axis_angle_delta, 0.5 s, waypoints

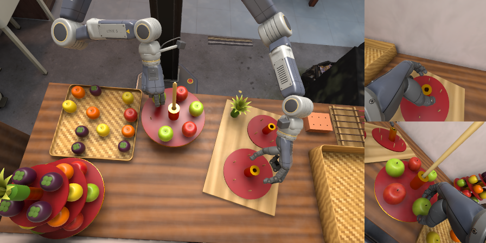R 446 22 128, 0 0 -100, 98 18 0, 48, tips 14 13 124, 24 77 125, 6 77 125, -10 42 56, -22 42 51. L 696 398 121, 33 -55 -77, -86 -51 0, 70, tips 15 -4 125, 24 -89 126, 7 -89 125, -10 -41 66, -22 -39 60. Base. Camera 820 94 809, -37 3 -93, -6 100 6

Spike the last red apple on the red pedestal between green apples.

right position: 0.8 -2.0 5.5; rotation: -0.01 0.00 1.00 7.0; gripper: 8.4; thumb: 0.1 -1.7 0.0; index: 0.0 2.0 0.0; middle: 0.0 2.0 0.1; ring: 0.0 -0.1 0.6; little: 0.0 -0.2 0.5
left position: -0.1 0.0 0.1; gripper: 6.9; thumb: 0.0 0.1 0.0; index: 0.0 0.0 0.0; middle: 0.0 0.0 0.0; ring: 0.0 0.0 0.0; little: 0.0 0.0 0.0
